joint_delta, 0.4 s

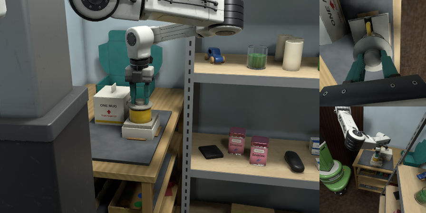R joints 68 82 -110 117 -107 76 57, 667 -53 141, 0 0 -100, -7 -100 0, 38. Torso joints 519. Base. Camera -486 -237 552, 93 9 -35, 10 -100 0

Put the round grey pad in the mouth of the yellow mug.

R499493492493491494498496 B500500500
